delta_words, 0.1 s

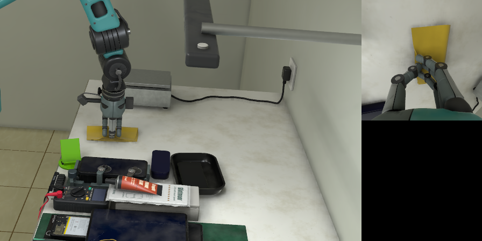R -130 762 1471, -2 98 21, -11 -21 97, 0, tips 0 -7 122, 19 -4 122, 0 7 126, -19 -4 122. Camera 787, 3 44 90, 100 -8 0

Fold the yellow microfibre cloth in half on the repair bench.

R right 0t500505497i500502500m500492496r500502500
